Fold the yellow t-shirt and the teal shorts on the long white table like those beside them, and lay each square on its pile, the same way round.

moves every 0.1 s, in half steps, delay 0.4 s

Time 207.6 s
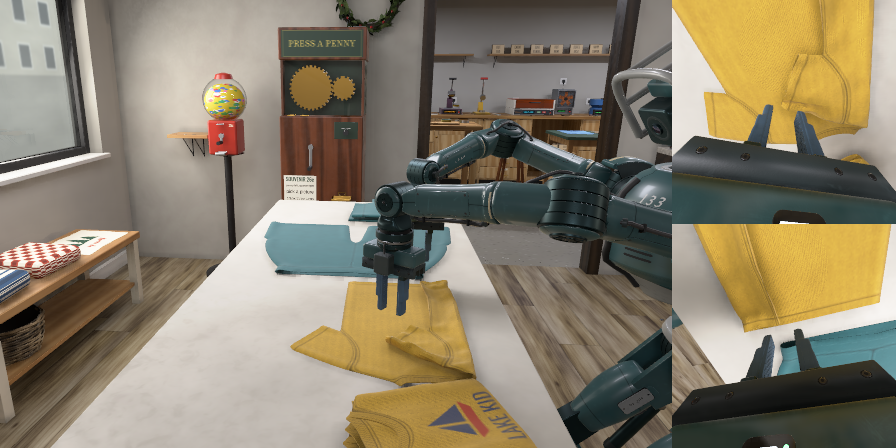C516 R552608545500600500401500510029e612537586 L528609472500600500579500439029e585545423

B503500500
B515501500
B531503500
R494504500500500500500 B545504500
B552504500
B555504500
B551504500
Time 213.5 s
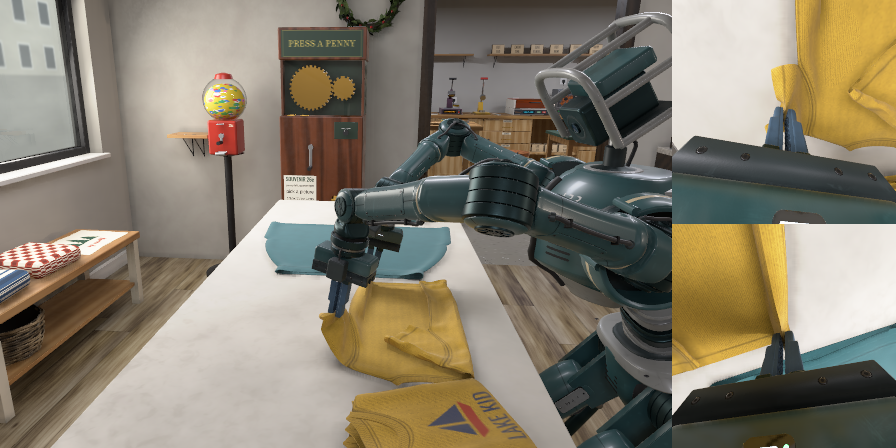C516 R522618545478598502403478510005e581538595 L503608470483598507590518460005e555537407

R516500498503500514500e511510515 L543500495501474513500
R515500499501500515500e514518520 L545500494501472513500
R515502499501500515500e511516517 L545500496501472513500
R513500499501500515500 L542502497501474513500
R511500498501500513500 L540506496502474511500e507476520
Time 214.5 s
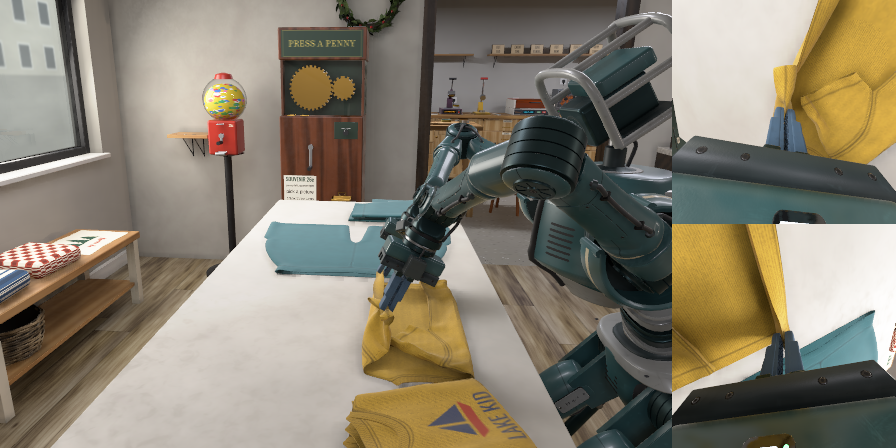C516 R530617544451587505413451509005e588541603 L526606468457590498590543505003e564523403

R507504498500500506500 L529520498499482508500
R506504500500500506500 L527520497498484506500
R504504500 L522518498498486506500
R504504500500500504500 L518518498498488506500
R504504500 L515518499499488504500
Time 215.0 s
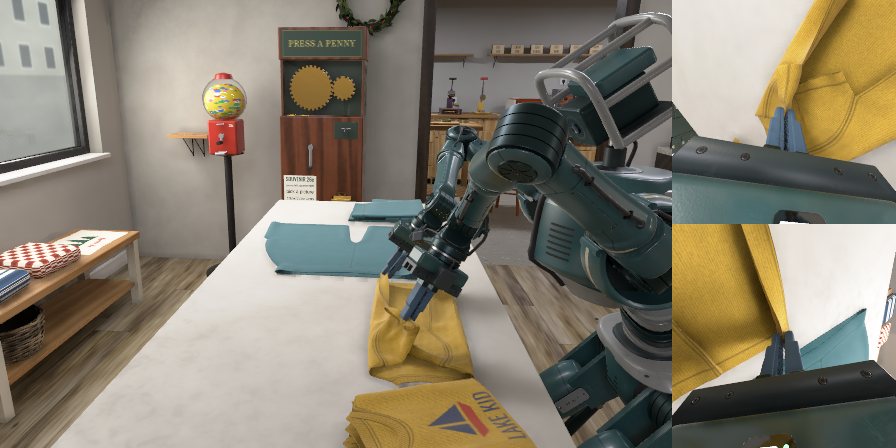C516 R532618544443582506418443508005e589543605 L536611467450586486583552523003e562521413

R504504501501500503500 L513514499499490504500
R502502501501500503500e500512504 L513512499500492504500
hold
L502504501500498500500
R501500498
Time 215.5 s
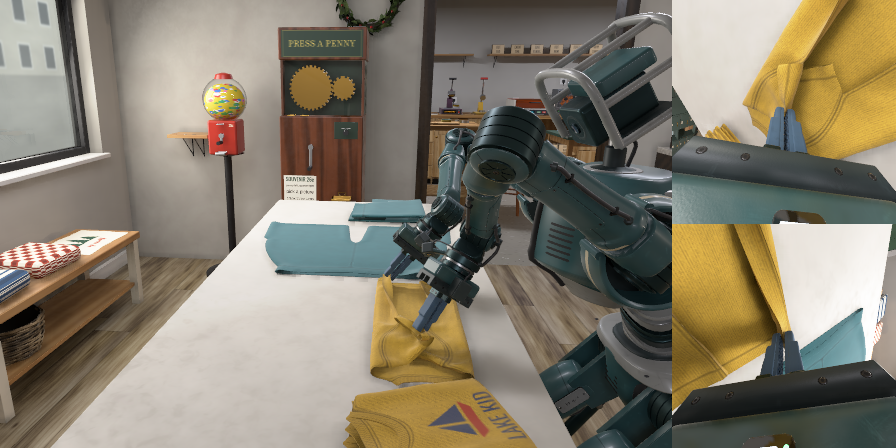C516 R534619544440579506421439508005e589545605 L542616466448583478576556532003e558522422

L500500500
hold
hold
R504502500 L504502500
R506504500 L509504499e501496509
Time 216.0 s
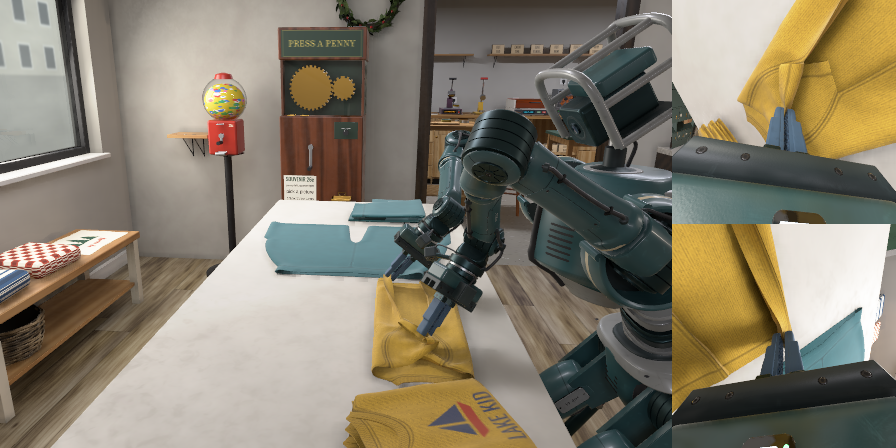C516 R534619544439579506422438508005e589546606 L543618466448582476574558535003e557523424

R508504501 L511504498
R511504500 L513504499
R511506498 L513506499
R511506498 L513506499
R511504500 L513506499
R508504501 L511504500
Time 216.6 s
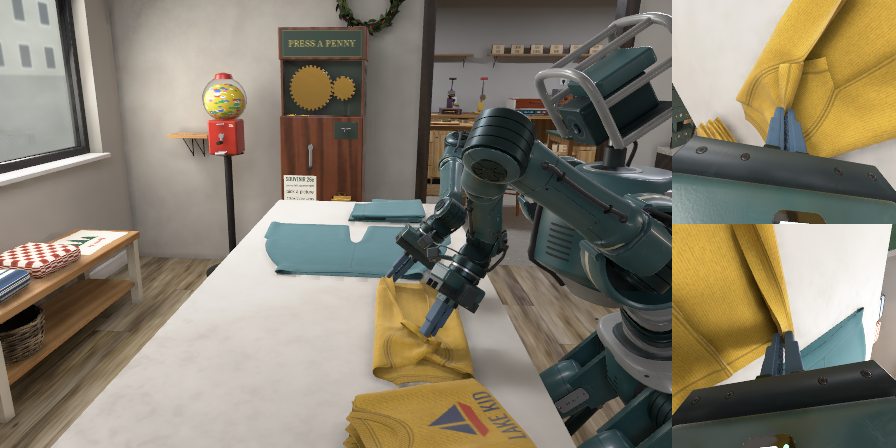C516 R535620544439579506422438508005e589547606 L545618466448582476574558535003e558523425

hold
hold
hold
R501500498500500500513 L500500500500500500515
hold
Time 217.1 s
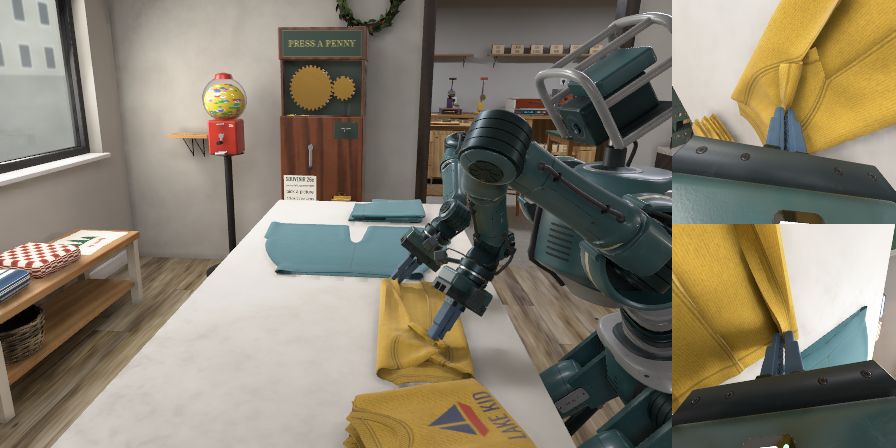C516 R538621543439579506422438508005e589548606 L548620465448582476574558535003e557523427

R500500500
hold
hold
R504498500 L504498501
R509494499500500496500 L509494504501500496500
R511490500498500493500 L514492503502500494500
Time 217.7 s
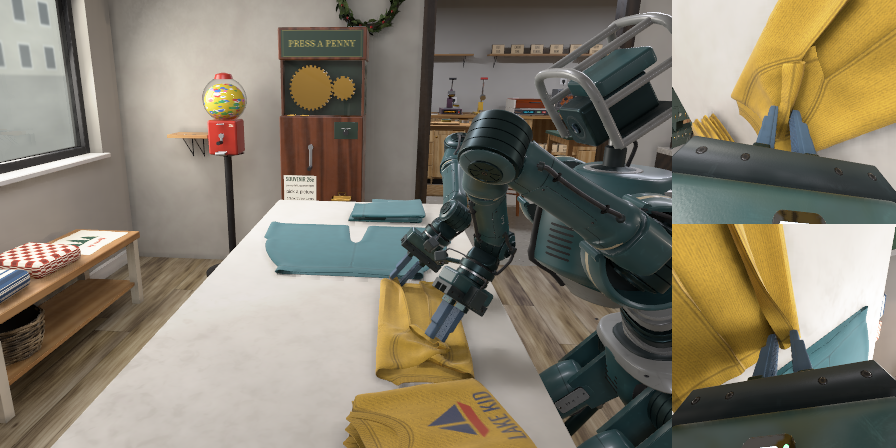C516 R538621543439579506422438508018e589548606 L548620465448582476574557535018e557523427

R511488498499500491500 L514490503502500494500
R511488498499500491500 L513490505503502493500
R511488500499500491500 L510488506505502491500
R510488502500500489500 L509488504505502491500
R506486500500500489500 L507486503504502491500
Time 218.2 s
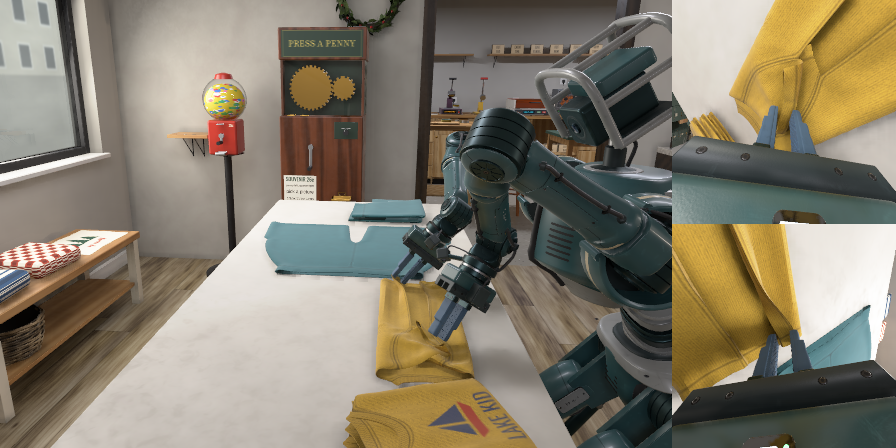C516 R540620543441580506420440508018e590547607 L550619466450583476575556535018e557523426

R503486499499502485500 L504486501505502487500
R501486498496506481500 L497486501506500483497
R498486495495508479500 L494486500507502481500
R496484494496510477497e491478484 L492486499509502482500
R496486494498510478500 L488486498510502480500
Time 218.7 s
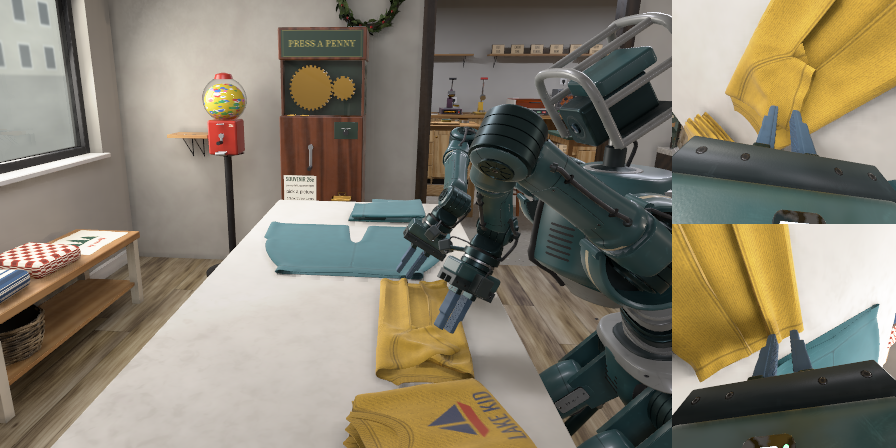C516 R543616543450586505414449509018e592544607 L553615467457588481581547536018e559521421

R495486492497508480500 L484486498508502479500
R491488490495508479500 L483488500507502481500
R491490490497508480500 L482490497506500483500e506510474
R488490491498508482500 L480490497506500485500
R488490493498508484500 L478490496506502485500
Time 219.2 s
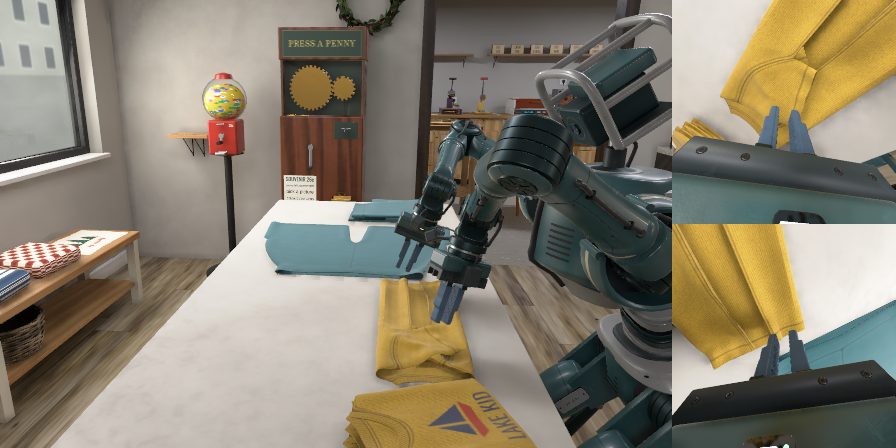C516 R542612541468595505407468518015e590539604 L551611467473596489588529538015e562524408

R488492493496506488500 L480492497507502488500
R490492494497504490500 L482494497505500491500
R493496495498502493500 L490494498502500494500
hold
R500500500 L500500500
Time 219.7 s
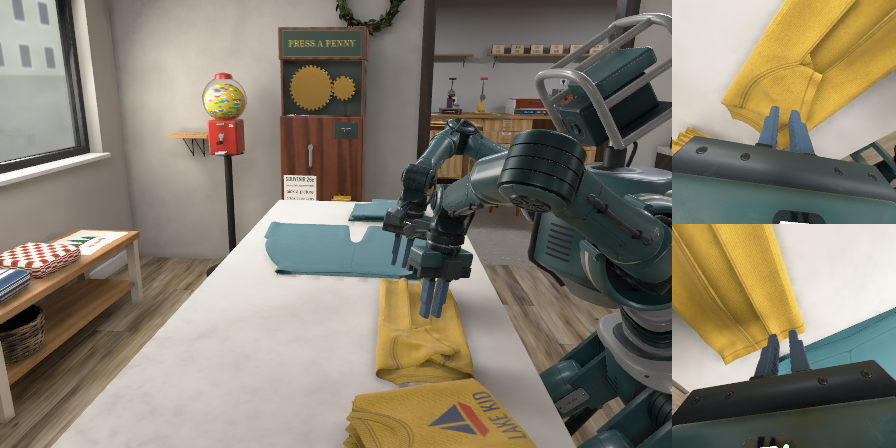C516 R539610539484599504404484525015e586537599 L546608466487599494591514538015e563527400

hold
hold
R506500500503494499500 L495500509500496500500
R515500501503488499500 L488498521501492498500
R521500502503482499500 L484496530500488496500
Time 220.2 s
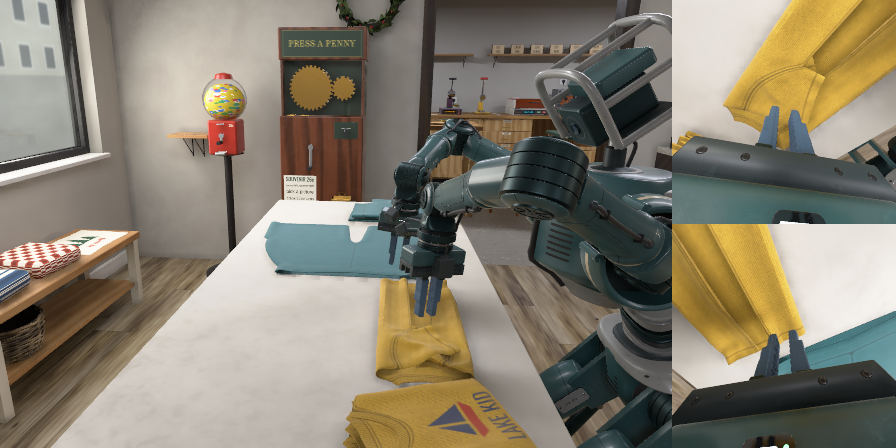C516 R538609538490599503404489527015e584538598 L543607466492600497592509538015e563529398

R525498501505478498503 L481496533499486497503
R527498502505476498500 L479496537499484497500
R530500501505474498500 L479498539500484496505
R532500501505472498500e510492506 L477498543500482496500
R532500501506470496504 L476498546500480496506
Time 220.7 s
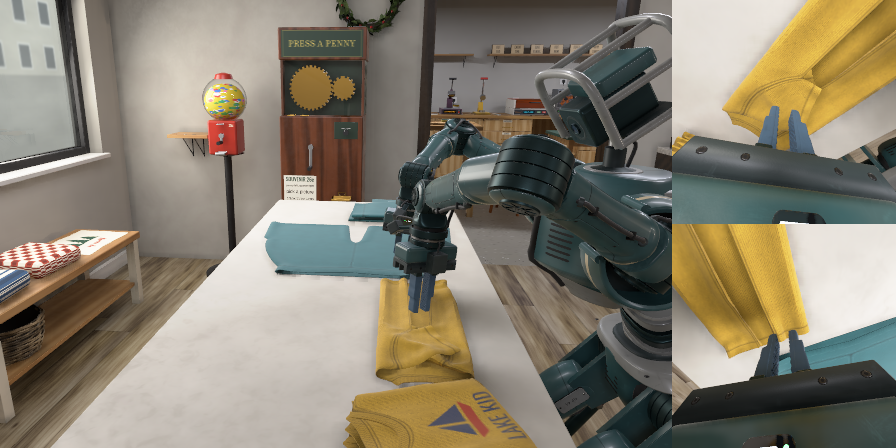C516 R541609539490599504402490517016e585538599 L541607471494600496589507544015e560529402

R532500501506468496500 L479496550500478496500
R532500501506466496500 L478498552500478496500
R530500501508466497500 L480498552500478496500e490502560
R528500500508464497505 L483500556500476496505
R525500501508464497500 L487500557500476496500
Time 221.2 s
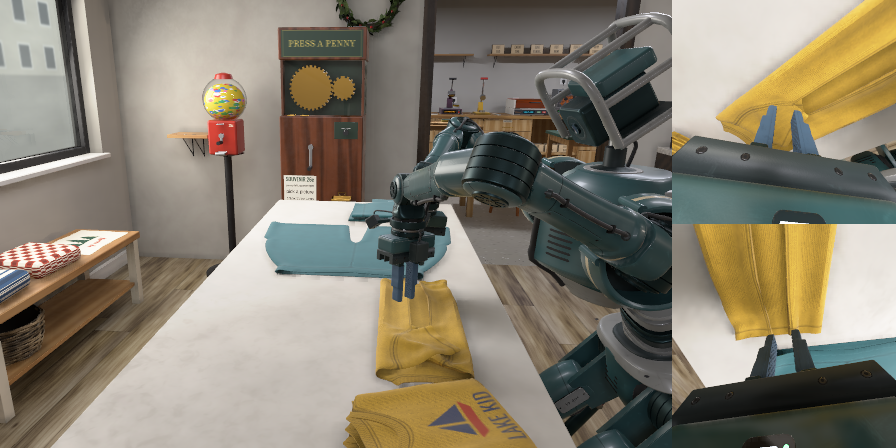C516 R550608539491599506401492489022e587536600 L535606483499600494581504559022e556529415

R523500502506464496500 L493500557500476494500
R519500501506462496500 L498500555500476496500
R515502499505460498504e503494499 L502500556500476496504
R511502498504462500500 L504502557499476497500
R511504498503462499500 L505506555501476498500
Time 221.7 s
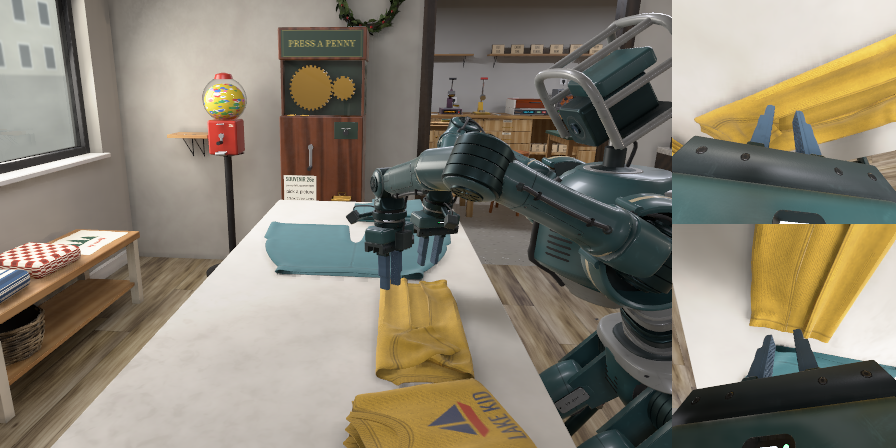C516 R557608539492599510410497457027e588536601 L530606498505600493566502575027e553531431

R511506498500462500500 L505508555501478498500
R511508498500464500503 L505510555501478498503
R509508499500464500500 L507512554501478498500
R509510499500464500500 L507514550498480499500
R506510500500466500500 L507514550498480499500
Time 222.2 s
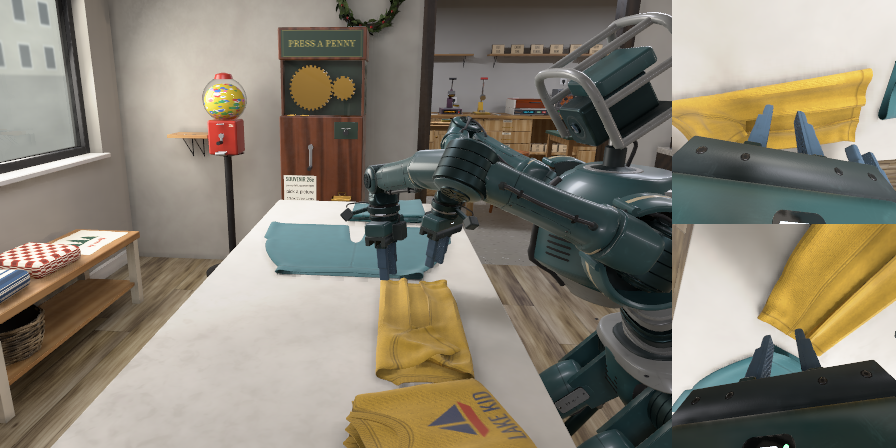C516 R561609539489599510432500427031e589536602 L531607513510599495547500588031e552535446

R504510500500468500500 L507514548501480498500
R503510497500470500500 L504514545501482498500
R505510498502472501503e503502503 L506516541500484500503
R503510499502474501500e503500503 L507514539500484500500
R503508499500476500503e505504504 L506512534501486498500
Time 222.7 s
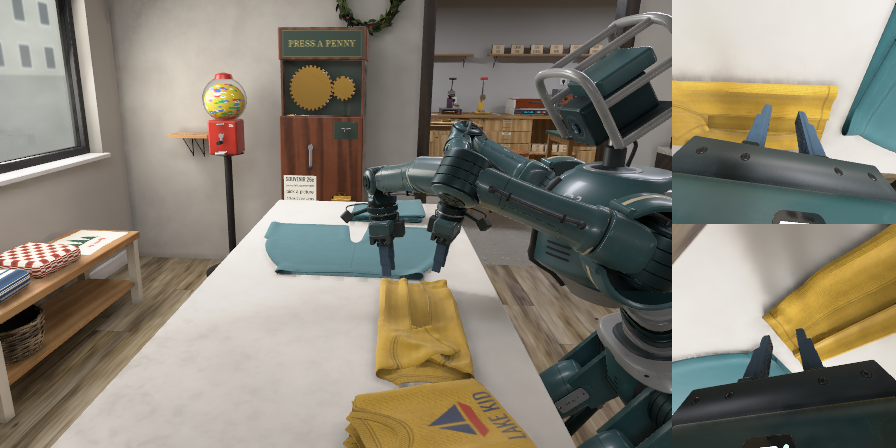C516 R563611538486599506457500410034e591540605 L533610526513599495530500595034e554540460

R503508499500480500500 L503512531501488498500
R500508500500484500500 L503510527500490500500e505532521
R500504500500490500500 L502506516500492500500e499528508
hold
hold
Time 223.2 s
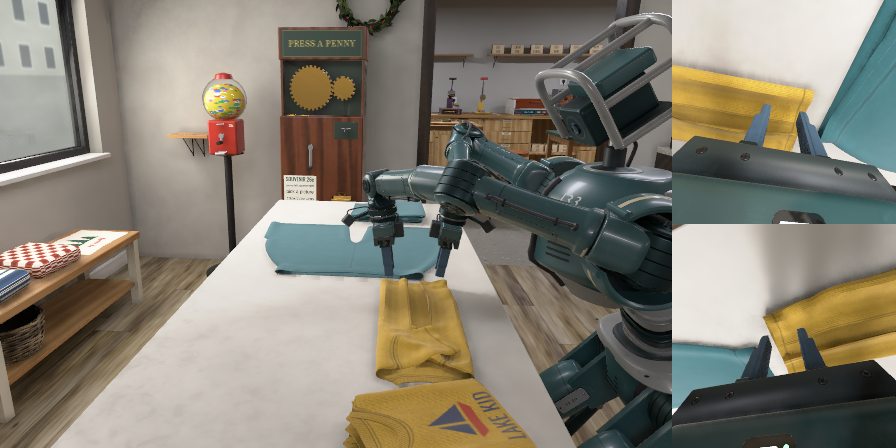C516 R564614538485599503484500401038e592541606 L535614538515599498514500599037e558547471

R498500499 L500500500
hold
R500506500 L500506500
R500510500 L502510501
R498516499 L503516499
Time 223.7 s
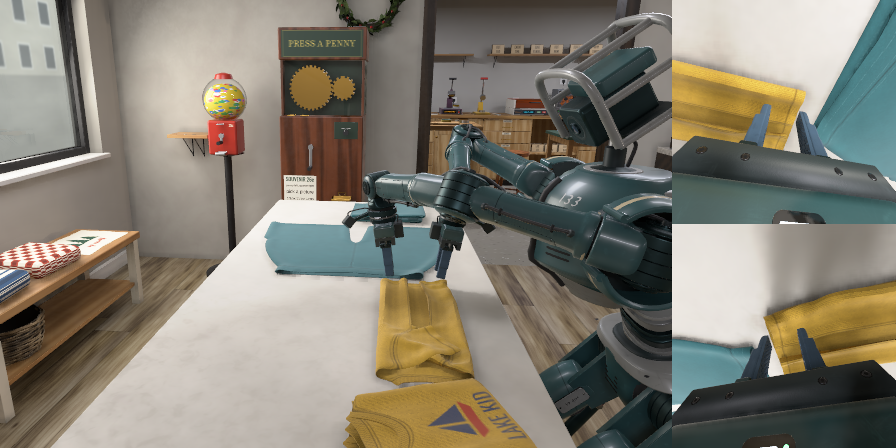C516 R564615538484599502490500401038e592542607 L535615541515599499509500600037e558552474

R496520499 L503520499
R496522499 L500522500
R498522499 L500524500
R498524499 L501524498
R496522499 L503522499
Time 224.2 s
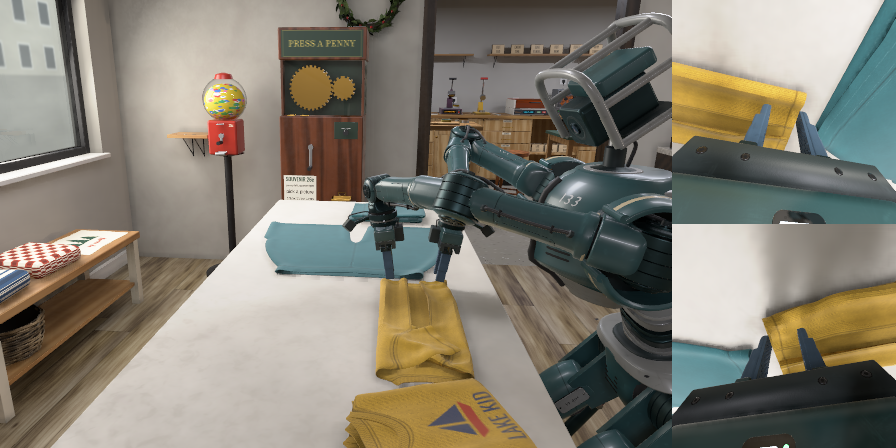C516 R564617538484599502490500401038e591543606 L535617540516599499510500600037e558553474

R498518499 L501518498
R498514499 L500516500
R498510499 L500510500
hold
hold
